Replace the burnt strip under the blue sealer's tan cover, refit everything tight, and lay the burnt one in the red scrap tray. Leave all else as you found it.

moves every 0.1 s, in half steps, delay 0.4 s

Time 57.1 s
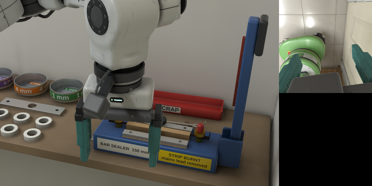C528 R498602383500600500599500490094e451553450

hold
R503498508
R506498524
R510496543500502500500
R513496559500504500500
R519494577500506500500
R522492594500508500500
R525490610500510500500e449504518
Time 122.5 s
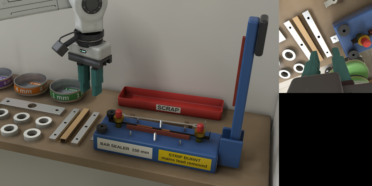C528 R479626481500600500583500444026e398575460

R597500462500560498500e589494488
R597498462500560500500e593488484
R597500462500558500500e596494478
R597504462500556500500e594498474
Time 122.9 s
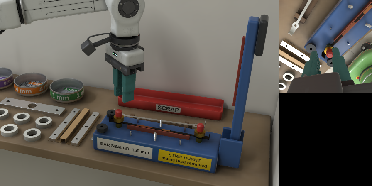C528 R500625473500600500552500415026e416574461

R597498462502552498500
R593502464502548498500
R584506467500540498500
R560522475500530500500
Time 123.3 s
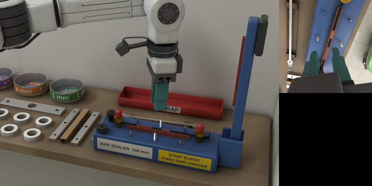C528 R521626465500600499511499401026e437573457

R535538487502520500500
R514540497
R504534498
R500518500
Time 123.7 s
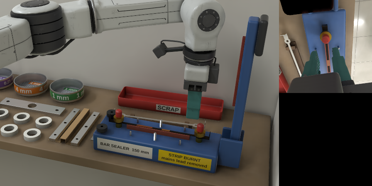C528 R539627457500600499478499402026e456573449

hold
hold
hold
R500500498500500500494
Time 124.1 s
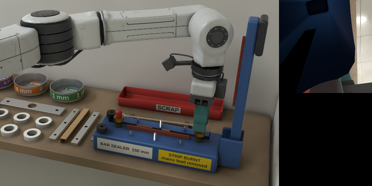C528 R542635456500600500472500404026e461577446

hold
hold
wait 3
R500500500500500500480
hold
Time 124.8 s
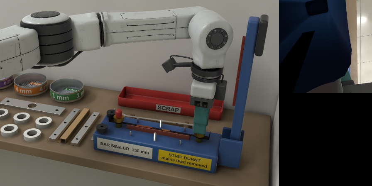C528 R542635456500600500472500404026e460577446

hold
hold
R500498500
R500494500
